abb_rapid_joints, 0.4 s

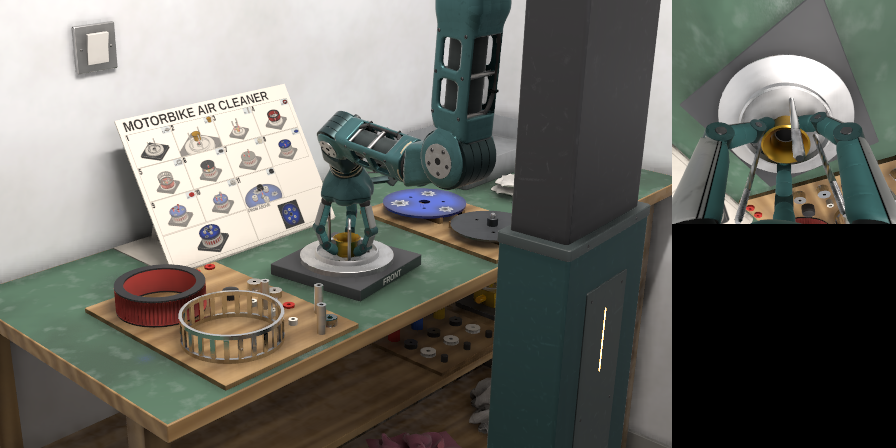R joints 7 -5 97 -33 -67 -123, 381 -95 849, 1 -1 -100, -53 85 -1, 30, tips 0 -21 151, 21 12 151, -21 12 151. Torso joints 812. Base. Camera -730 1197 1541, 62 -70 -36, -75 -66 0
MoveAbsJ [7.3,-5.0,97.1,-33.0,-67.5,-123.0], vmax, fine, tool0;
g_MoveTo 30.2;
Set_thumb [0.0,-20.8,150.6];
Set_index [21.5,12.4,150.6];
Set_middle [-21.4,12.3,150.7];
Set_torso [811.6];
Set_base [0.0,0.0,0.0];

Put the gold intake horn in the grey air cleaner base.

MoveAbsJ [7.6,-4.8,95.9,-32.8,-67.1,-123.1], vmax, fine, tool0;
g_MoveTo 15.8;
Set_thumb [0.0,-3.1,142.6];
Set_index [-1.5,-0.6,138.7];
Set_middle [1.6,-1.6,138.8];
Set_torso [810.4];
Set_base [0.1,0.0,0.0];
